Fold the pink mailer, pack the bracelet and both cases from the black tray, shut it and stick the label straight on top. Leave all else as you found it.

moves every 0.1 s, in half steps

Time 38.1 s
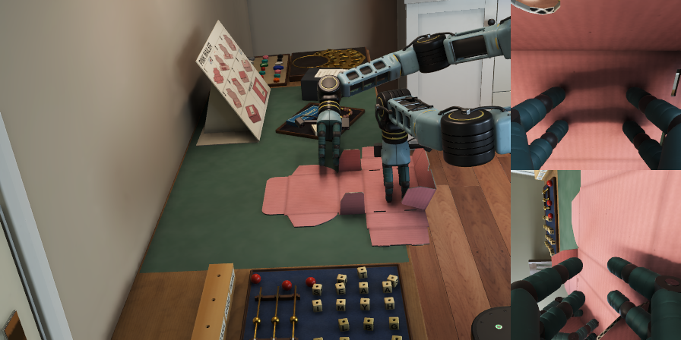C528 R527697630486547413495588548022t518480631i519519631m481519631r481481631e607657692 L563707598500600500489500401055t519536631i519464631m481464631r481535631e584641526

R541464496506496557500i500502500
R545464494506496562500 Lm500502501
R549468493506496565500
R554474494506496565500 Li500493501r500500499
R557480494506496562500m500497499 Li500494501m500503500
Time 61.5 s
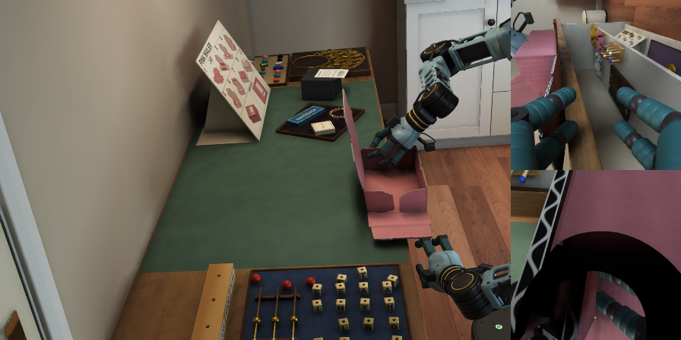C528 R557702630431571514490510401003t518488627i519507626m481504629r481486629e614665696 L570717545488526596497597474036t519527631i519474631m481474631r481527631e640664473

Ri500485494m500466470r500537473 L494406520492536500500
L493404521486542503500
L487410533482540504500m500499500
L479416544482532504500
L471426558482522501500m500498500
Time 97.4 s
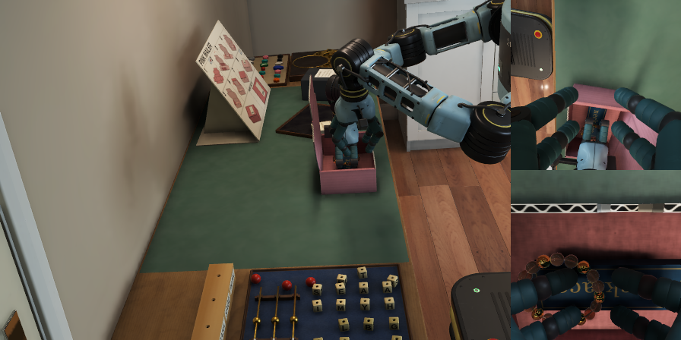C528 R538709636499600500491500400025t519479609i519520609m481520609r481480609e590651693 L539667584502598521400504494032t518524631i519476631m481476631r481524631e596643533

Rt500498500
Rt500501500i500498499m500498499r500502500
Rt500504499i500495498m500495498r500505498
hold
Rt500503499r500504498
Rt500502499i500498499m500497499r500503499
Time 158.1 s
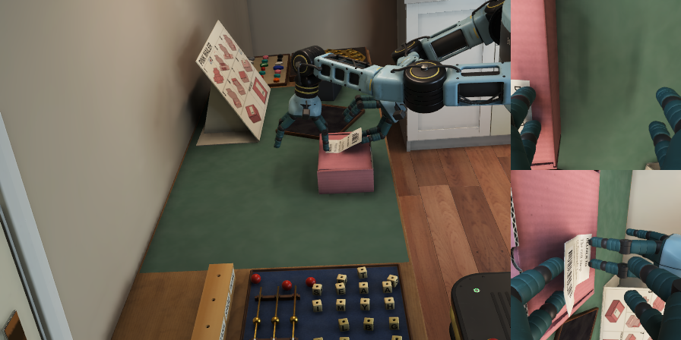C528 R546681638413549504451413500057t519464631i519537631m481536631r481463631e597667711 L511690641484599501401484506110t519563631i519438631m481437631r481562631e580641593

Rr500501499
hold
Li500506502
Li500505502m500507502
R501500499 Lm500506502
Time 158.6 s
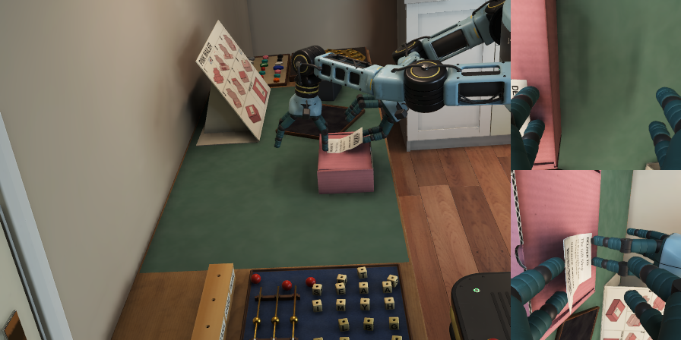C528 R547681638413550504450413500057t519464631i519537631m481536631r481464630e597667711 L511689641484599501401484506108t519563631i519440632m481440632r481562631e580641594

Rr500500501 Li500504502
L497506500m500505501
L500494500i500503501
L510486499m500504501
L527488498i500502501m500502501
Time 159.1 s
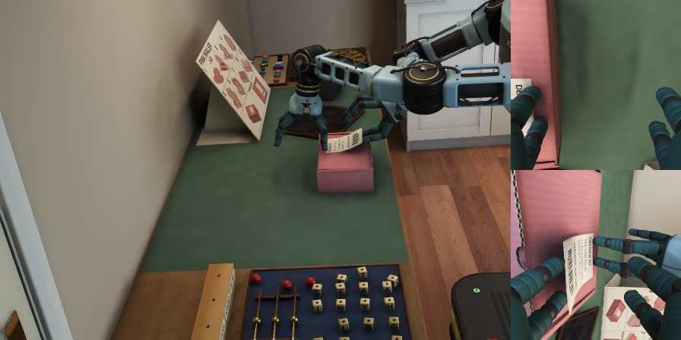C528 R547681638414550504450414500057t519464631i519537631m481536631r481464631e597667711 L511688641483598501402483506106t519563631i519441633m481443633r481562631e580641592

L538496496i500498499m500496499
L533512496i500496498m500494498
R503498500 L518520499
R504500501 Li500497499
R504500501 L503514500m500495499
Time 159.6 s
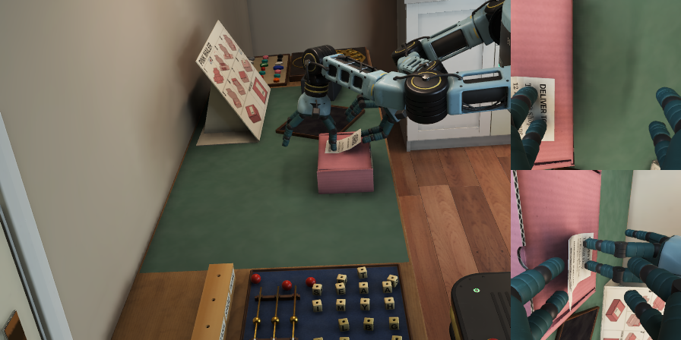C528 R547681638413550504450413500057t519464631i519537631m481536631r481464631e597667711 L516689640482598502402482506109t519563631i519438631m481442632r481562631e579643585

R506500500
R506500500 Lm500493498
R508500500 L503512500m500492498
R508500500 Lm500491498
R507500499 Lm500491498
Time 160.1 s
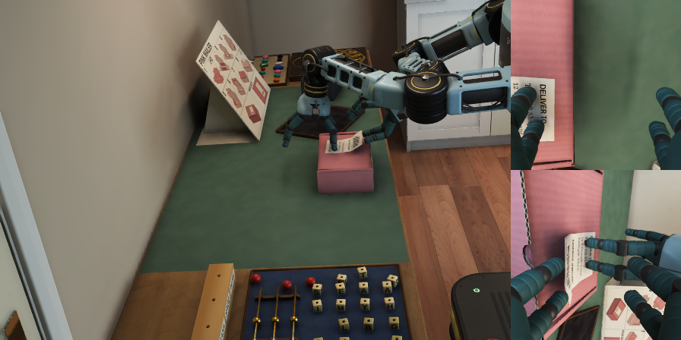C528 R549681638413550504450413500057t519464631i519537631m481536631r481464631e597668711 L516689640484599502402483506110t519563631i519437631m481439632r481562631e579644585

R507500499 Lm500492498
R507500499 Lm500493498
R508500500
hold
R506500500 Lm500496498
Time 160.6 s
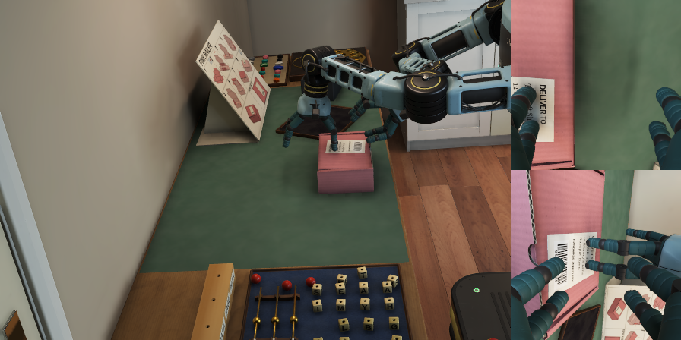C528 R550681638413550504450413500057t519464631i519537631m481536631r481464631e597668710 L516690640484599501402484506110t519563631i519437631m481434631r481562631e579644585

hold
R503500500 Lm500499499
hold
Lm500501500
hold
R513500499t500505501i500495500m500495500r500505500 L499508499500498506500i500499501m500502501
R541500496500500497500e499502493 L499508496500492506500m500502501
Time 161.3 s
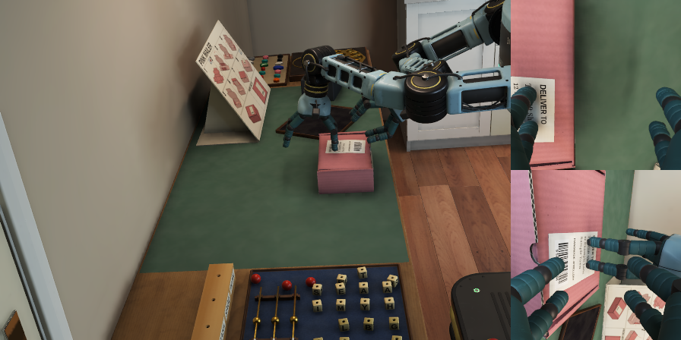C528 R550681638413550504450413500057t519464631i519537631m481536631r481464631e597668710 L516690640484599501402484506110t519563631i519437631m481434630r481562631e579643585

R565510491499502493500t500505501m500495500r500505500e501510482 L499508493500486506500m500503501e499500490
R566536490497508480500t500505500i500495500m500495500r500505500e507524476 L500508492501484504500m500504501
R551564491496512470500t500503499i500497499m500497499r500503499 L500508492501482504500
R534584494494512460500t500509498i500486497m500486497r500514497 L500508492501482504500m500503501
R518586496494510460500t500502499i500497499m500497499r500503499 L500508492500484506500i500498499m500501501
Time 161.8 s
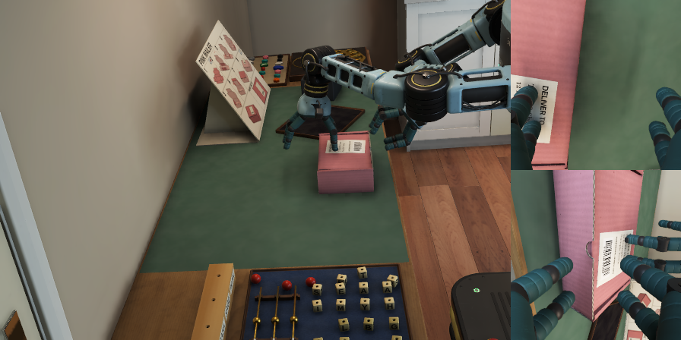C528 R562691636423563507437422505040t519473631i519529631m481528631r481472631e599674706 L516689638484599499402483494109t519563631i519438632m481437631r481562631e579643585

R504570499494506469500t500499500m500500501r500499500
R494546500497502480500i500504501m500504501
R493524501t500498501r500497501 Li500497499
Ri500501501
Li500497499
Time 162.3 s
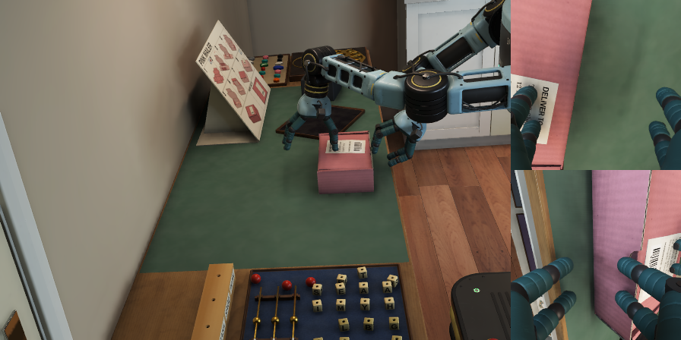C528 R562701636433574507426433508039t519472631i519527631m481527631r481472631e602678706 L516689638483599498402483490109t519563631i519438632m481436631r481562631e579643584

Rm500501500 Lm500502500
hold
Ri500501500 L506508503500504503500i500497498
L516508507500518503500m500502501
Ri500502500 L528506511500528503500i500496498
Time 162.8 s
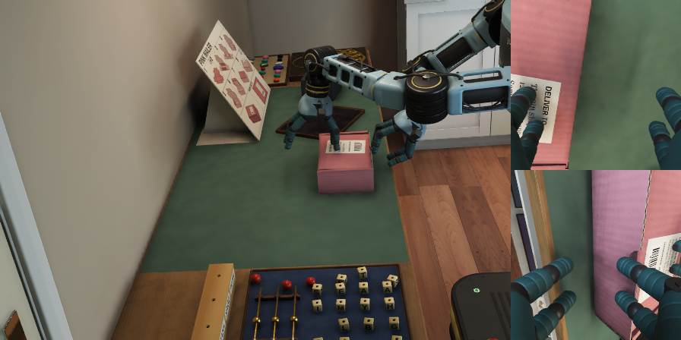C528 R562701636433574507426433508039t519472631i519527631m481527631r481472631e602678706 L517689638483599499402483494110t519563631i519437631m481439631r481562631e579643583

Rm500502501 L538506510500528503500i500498499
L542508505499524504500i500501501m500497499
L545508503499516504500m500495499
Ri500502501 L547508498500512503500m500493498
Rm500503500 L547510496499506501500m500492498
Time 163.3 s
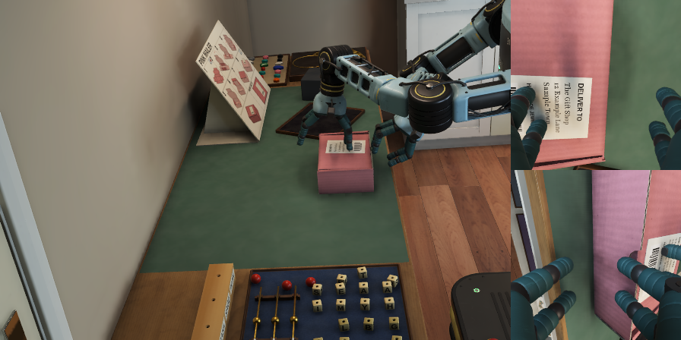C528 R562701636433574507427433508039t519472631i519527631m481527631r481472631e602678706 L527690639482598503402482510111t519563631i519436631m481441632r481562631e579645576

Ri500503501 L544510496m500492498
L540508497m500492498
L533508496
Lm500493498
L510506499
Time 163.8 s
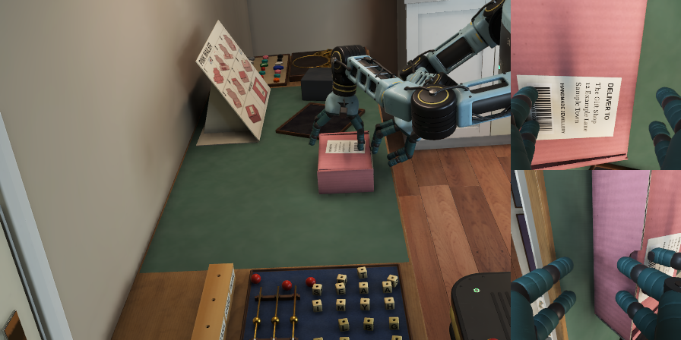C528 R563701636433574507427433508039t519472631i519527631m481528631r481472631e602678706 L533690638482598502402482510108t519563631i519439632m481434630r481562631e579647571

Rm500503501
Lm500499499
Li500496499m500503501
Ri500504500 L500502500m500504501
L500490500i500495499m500504501
R503498500 L501472493i500495499
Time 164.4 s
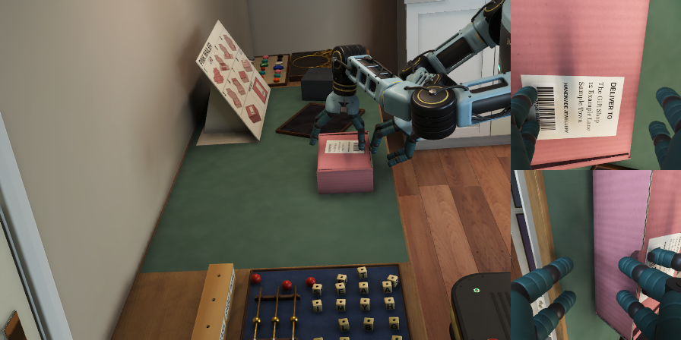C528 R562701636433574507427433508041t519472631i519529631m481529632r481472631e602678706 L534689638483598502402482511110t519563631i519437631m481436631r481562631e579647571

R513494499m500501500 L500444475501496501500i500496499
R525480508499500499500t500491500i500511500m500509499r500490500 L503430449503492500500i500500499
R530454532500500494500t500485500i500513500m500513499r500485500e496486521 L507438419503486497500i500501500
R523430559500500489500e495476542 L508452398503482497500i500502500
R507420583500500480500i500506500e490458564 L508464387501480496500
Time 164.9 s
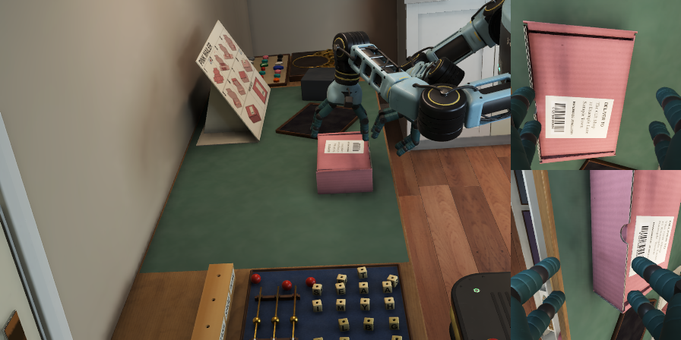C528 R567693642436577506424436508067t519458631i519542631m481541631r481459631e602677709 L534677623483598502402483502111t519563631i519436631m481437631r481562631e581643561

R493420598497500475500e490444578 L507468383501478496500
R485422603498500470500e493434586 L507468383503478494500
R482426600497500472500e499426586 L508468387503480494500
R485436586498500476500e503422579 L508472401503482494500
R490450567499500482500e506432562 L507480425501486496500
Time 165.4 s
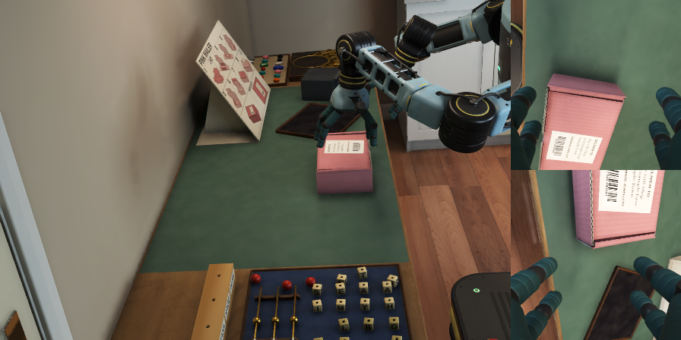C528 R564678663453588504413452509070t519457631i519543631m481543631r481457631e601663727 L535671599486599502402486487110t519563631i519437631m481437631r481562631e589641543

R496470538500500489500e503452534 L504488459
Re501480513
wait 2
R501500501
L503498500
hold
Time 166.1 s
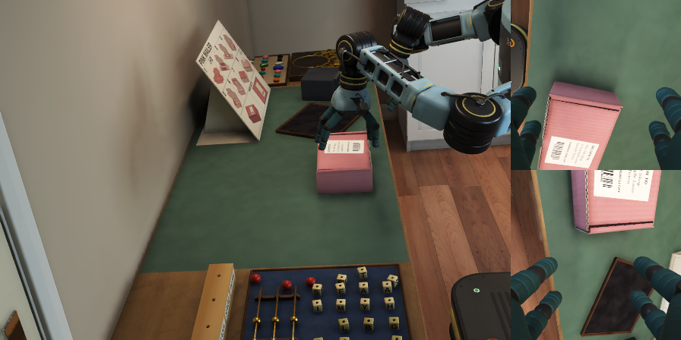C528 R563675666456590504411456509070t519457631i519543631m481543631r481457631e602657732 L536670596486599502402487485110t519563631i519437631m481437631r481562631e590641540

R503498503 L501498501
L503498503
hold
hold
hold
hold
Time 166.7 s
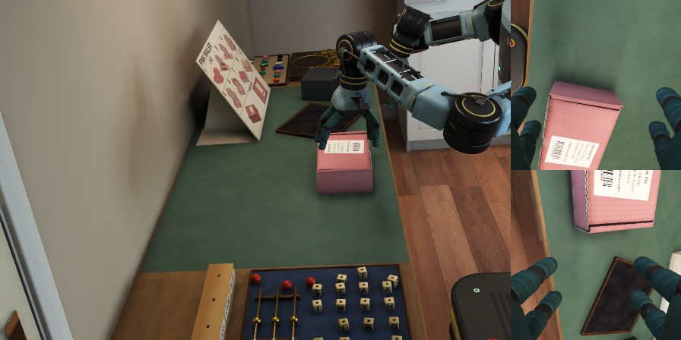C528 R563675666456590504411456509070t519457631i519543631m481543631r481457631e602657732 L536670596486599502402487485110t519563631i519437631m481437631r481562631e590641540

hold
hold
hold
hold
hold
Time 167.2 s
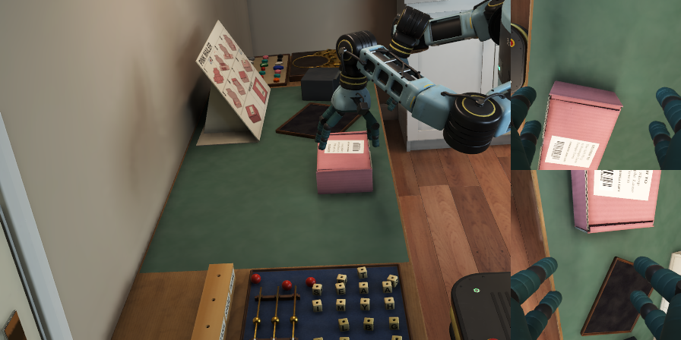C528 R563675666456590504411456509070t519457631i519543631m481543631r481457631e602657732 L536670596486599502402487485110t519563631i519437631m481437631r481562631e590641540

done
